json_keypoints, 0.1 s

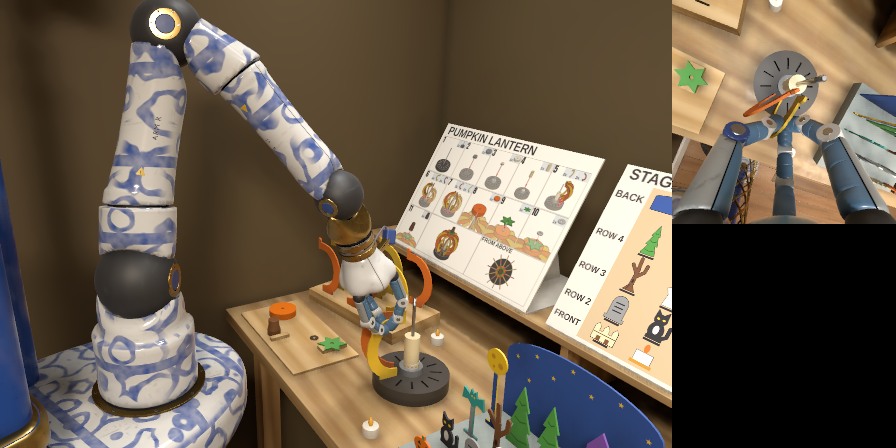R 387 -191 137, 33 -13 -93, -38 -92 0, 1, tips 0 -9 147, 6 6 146, -6 5 146. Base. Camera -342 -685 616, 73 60 -33, 64 -77 1
{"arm": {"points": [347.1, -174.4, 249.4, 391.0, -181.0, 137.5, 383.1, -200.0, 137.4], "thumb": [0.0, -9.2, 146.7], "index": [5.5, 5.5, 145.8], "middle": [-6.2, 4.8, 146.4]}, "base": [0.0, 0.0, 0.000]}

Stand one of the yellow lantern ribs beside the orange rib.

{"arm": {"points": [347.4, -174.3, 249.7, 391.7, -179.9, 137.7, 383.0, -200.8, 137.6], "thumb": [0.0, -9.8, 146.4], "index": [6.3, 5.2, 145.6], "middle": [-6.9, 4.4, 146.2]}, "base": [0.1, 0.2, 0.000]}
